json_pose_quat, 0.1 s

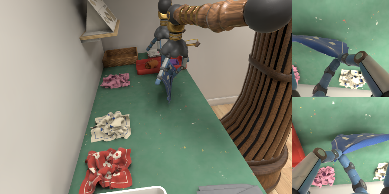R 546 -114 215, 6 5 -100, 73 68 8, 0, tips 0 -8 177, 146 0 158, 1 5 171, -146 0 158. L 544 156 213, 6 -6 -100, -75 66 -8, 0, tips 0 5 175, 146 0 158, 0 -14 175, -146 0 157. Base. Camera 705 1048 644, -1 -85 -52, -99 7 -10
{"right": {"position": [0.546, -0.114, 0.215], "rotation": [0.015, 0.401, 0.915, 0.036], "gripper": 0.000, "thumb": [0.000, -0.008, 0.177], "index": [0.146, 0.000, 0.158], "middle": [0.001, 0.005, 0.171], "ring": [-0.146, 0.000, 0.158]}, "left": {"position": [0.544, 0.156, 0.213], "rotation": [0.014, -0.411, 0.911, -0.038], "gripper": 0.000, "thumb": [0.000, 0.005, 0.175], "index": [0.146, 0.000, 0.158], "middle": [0.000, -0.014, 0.175], "ring": [-0.146, 0.000, 0.157]}, "base": [0.000, 0.000, 0.000]}

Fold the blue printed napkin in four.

{"right": {"position": [0.575, -0.113, 0.215], "rotation": [0.017, 0.402, 0.915, 0.037], "thumb": [0.000, -0.001, 0.173], "index": [0.146, 0.000, 0.157], "middle": [0.000, -0.004, 0.164], "ring": [-0.147, 0.000, 0.157]}, "left": {"position": [0.574, 0.156, 0.214], "rotation": [0.017, -0.411, 0.911, -0.040], "thumb": [0.000, 0.001, 0.173], "index": [0.146, 0.000, 0.157], "middle": [0.000, -0.005, 0.169]}}
